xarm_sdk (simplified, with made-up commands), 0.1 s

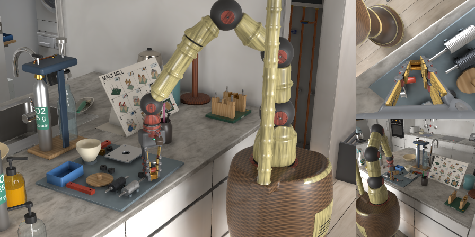R 395 282 42, 0 0 -100, 48 88 0, 28. Base. Camera -794 1714 990, 56 -75 -36, -80 -60 0
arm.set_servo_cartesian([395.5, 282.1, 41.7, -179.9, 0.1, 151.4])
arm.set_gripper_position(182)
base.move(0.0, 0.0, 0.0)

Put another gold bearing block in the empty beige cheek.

arm.set_servo_cartesian([395.5, 282.6, 59.5, -179.9, 0.1, 151.4])
arm.set_gripper_position(132)
